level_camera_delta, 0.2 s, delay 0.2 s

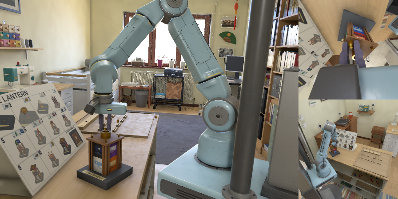R -145 261 790, 0 100 1, 100 0 -5, 13. Base. Camera 413, 1 19 98, 100 -4 0

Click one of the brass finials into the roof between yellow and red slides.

R500509500500500500487 B500500500
